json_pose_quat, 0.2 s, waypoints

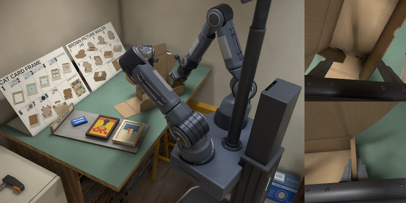R 487 -227 921, 54 -11 -83, -20 -98 0, 10. L 495 -12 965, -2 -1 -100, -99 -12 2, 104. Base. Camera -393 897 1803, 56 -59 -58, -73 -68 0
{"right": {"position": [0.487, -0.227, 0.921], "rotation": [0.029, 0.953, -0.098, 0.287], "gripper": 0.010}, "left": {"position": [0.495, -0.012, 0.965], "rotation": [0.008, 0.748, -0.664, -0.003], "gripper": 0.104}, "base": [0.000, 0.000, 0.000]}

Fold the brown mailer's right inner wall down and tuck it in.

{"right": {"position": [0.487, -0.227, 0.901], "rotation": [0.028, 0.955, -0.094, 0.281], "gripper": 0.008}, "left": {"position": [0.496, -0.012, 0.956], "rotation": [0.003, 0.747, -0.665, 0.000]}}
